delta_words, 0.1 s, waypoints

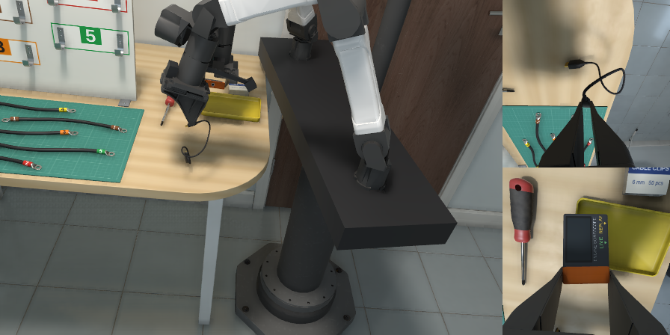R -27 600 1104, -5 100 4, 100 5 3, 56. L -64 568 859, -30 95 -10, 20 -4 -98, 10. Camera 701, 8 63 78, 99 -12 0

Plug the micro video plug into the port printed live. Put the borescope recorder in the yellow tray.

R right 15 up 3 away 4 tipnear 2 cw 18 tipright 4 close 10 L right 30 up 1 away 28 tipaway 1 cw 19 tipleft 1 close 10
